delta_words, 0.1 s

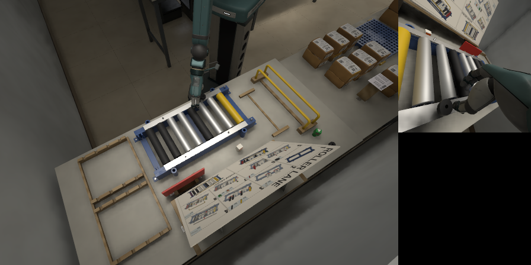R -31 810 570, -2 100 -7, -23 -7 -97, 40, tips 15 20 125, 24 74 125, 6 74 125. Base. Camera 902, -3 90 44, 100 3 0

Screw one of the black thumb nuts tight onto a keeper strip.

R right 4 up 13 away 8 tipaway 1 ccw 6 tipleft 5 close 1t500500500i500500500m500501500 B500500500
